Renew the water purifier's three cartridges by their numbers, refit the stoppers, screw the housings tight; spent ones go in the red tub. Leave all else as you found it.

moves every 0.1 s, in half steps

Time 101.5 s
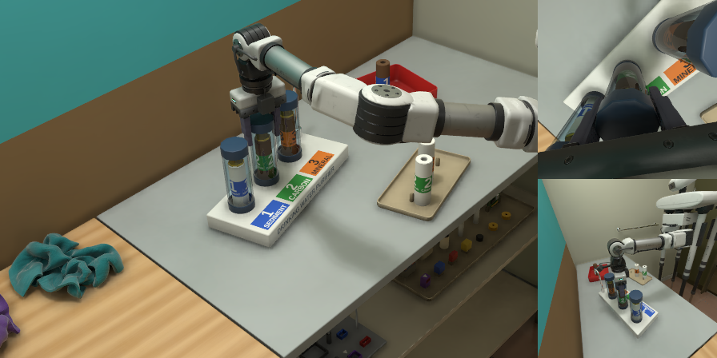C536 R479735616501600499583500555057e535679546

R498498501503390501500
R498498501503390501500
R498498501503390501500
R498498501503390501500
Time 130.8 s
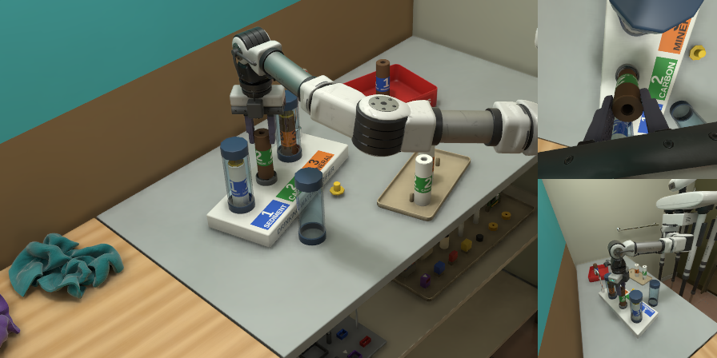C536 R479736617501600500600499493034e534685545

R500490500499386503500
R500488500499386503500
R499488498500386500500
R499488498500386500500
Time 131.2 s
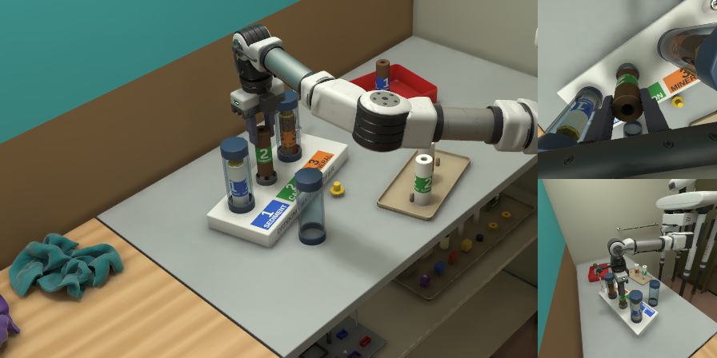C536 R479734616500600500573500569034e534682545

R500490500500388500500
R501490502502388499500
R501488502502394499500
R502478499500432500500
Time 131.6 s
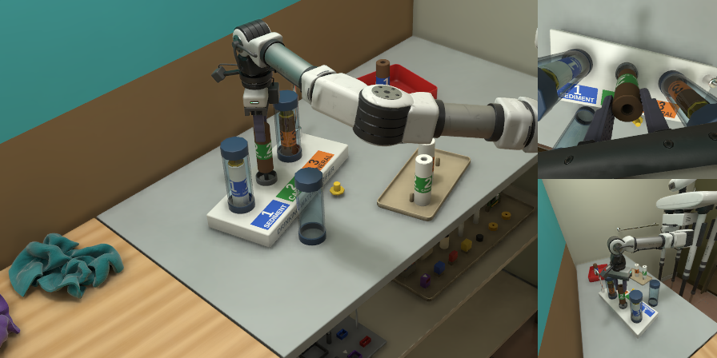C536 R479732617500600500504500600034e535680545

R502462499
R500434500
R500410500
R500394500500500500500
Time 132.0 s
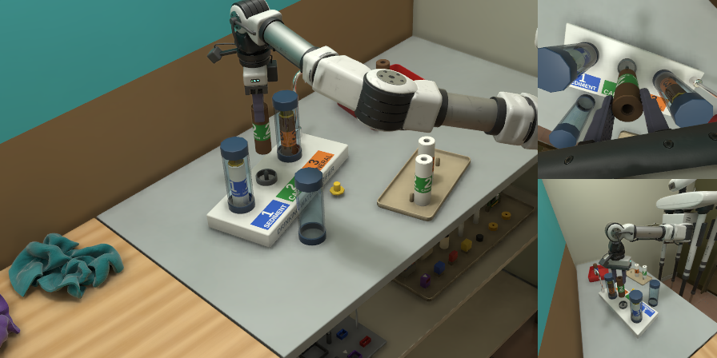C536 R479720616500600500500500600034e536673547

R503390501
R503390501
R507392505
R521408519
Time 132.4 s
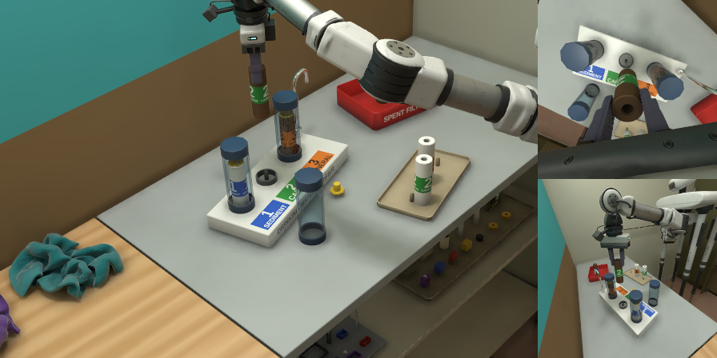C536 R480694617500600500500500600034e539663554

R537430533
R557466550
R570498563
R576522569
